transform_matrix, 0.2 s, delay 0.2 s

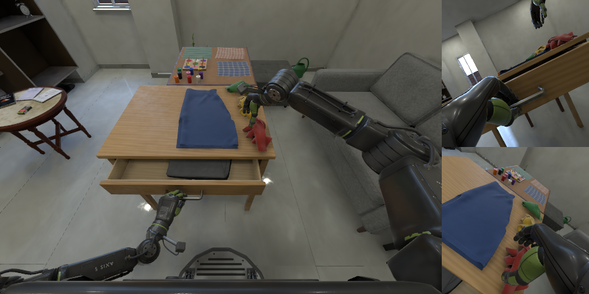R 605 -109 917, -1 14 -99, 99 12 0, 70, tips 15 4 124, 21 89 125, 4 89 125, -12 90 122, -27 89 109. L 371 155 678, 63 -29 -72, -75 2 -66, 0, tips 15 -40 123, 20 -54 125, 4 -49 123, -13 -49 122, -28 -54 109. Base. Head 0 50. Camera 101 1 1336, 64 0 -77, 0 -100 0
right matrix: -0.121 0.993 -0.013 0.605 0.983 0.122 0.137 -0.109 0.137 0.004 -0.991 0.917; gripper: 0.070; thumb: 0.015 0.004 0.124; index: 0.021 0.089 0.125; middle: 0.004 0.089 0.125; ring: -0.012 0.090 0.122; little: -0.027 0.089 0.109
left matrix: -0.204 -0.749 0.630 0.371 -0.958 0.021 -0.286 0.155 0.201 -0.662 -0.722 0.678; gripper: 0.000; thumb: 0.015 -0.040 0.123; index: 0.020 -0.054 0.125; middle: 0.004 -0.049 0.123; ring: -0.013 -0.049 0.122; little: -0.028 -0.054 0.109
base: 0.000 0.000 0.000
head: 0.000 0.871

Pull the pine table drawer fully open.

right matrix: -0.121 0.993 -0.012 0.605 0.983 0.122 0.136 -0.109 0.137 0.005 -0.991 0.917; middle: 0.004 0.090 0.125; little: -0.027 0.088 0.109
left matrix: -0.198 -0.745 0.637 0.336 -0.960 0.014 -0.281 0.156 0.200 -0.667 -0.718 0.684; thumb: 0.020 -0.072 0.106; index: 0.020 -0.034 0.116; middle: 0.004 -0.045 0.120; little: -0.027 -0.052 0.108
